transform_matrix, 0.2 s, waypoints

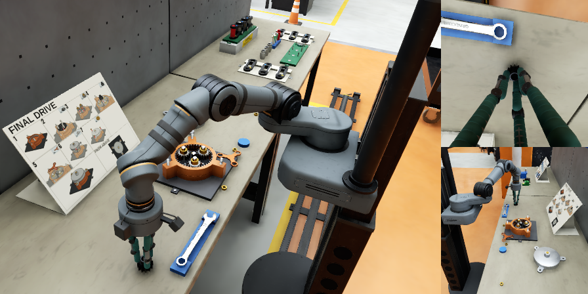R 402 493 36, 0 1 -100, -76 65 1, 22. Base. Camera 59 974 818, 26 -77 -58, -92 -38 8
matrix: -0.646 -0.763 -0.003 0.402 -0.763 0.646 0.006 0.493 -0.003 0.006 -1.000 0.036; gripper: 0.022
base: 0.000 0.000 0.000

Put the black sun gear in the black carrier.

matrix: -0.646 -0.763 -0.003 0.402 -0.763 0.646 0.007 0.493 -0.003 0.006 -1.000 0.046; gripper: 0.016
